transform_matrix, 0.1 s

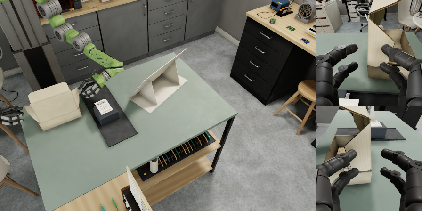R 619 -181 1037, 15 94 -30, 99 -12 9, 39, tips 19 -28 146, 18 28 146, -18 28 146, -18 -28 147. L 626 178 1038, 11 -95 -30, -99 -8 -9, 39, tips 18 28 146, 18 -27 146, -18 -28 147, -18 28 147. Base. Camera 1736 39 2075, -57 34 -75, 50 86 1
right matrix: -0.044 0.988 0.145 0.619 0.309 -0.125 0.943 -0.181 0.950 0.086 -0.300 1.037; gripper: 0.039; thumb: 0.019 -0.028 0.146; index: 0.018 0.028 0.146; middle: -0.018 0.028 0.146; ring: -0.018 -0.028 0.147
left matrix: -0.059 -0.992 0.108 0.626 -0.306 -0.085 -0.948 0.178 0.950 -0.089 -0.299 1.038; gripper: 0.039; thumb: 0.018 0.028 0.146; index: 0.018 -0.027 0.146; middle: -0.018 -0.028 0.147; ring: -0.018 0.028 0.147
base: 0.000 0.000 0.000

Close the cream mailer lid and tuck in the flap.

right matrix: -0.042 0.989 0.144 0.618 0.308 -0.125 0.943 -0.172 0.951 0.084 -0.299 1.037; gripper: 0.040; thumb: 0.019 -0.027 0.147
left matrix: -0.059 -0.992 0.108 0.624 -0.308 -0.085 -0.948 0.168 0.950 -0.090 -0.301 1.038; thumb: 0.018 0.027 0.147; index: 0.018 -0.028 0.146; middle: -0.018 -0.028 0.146
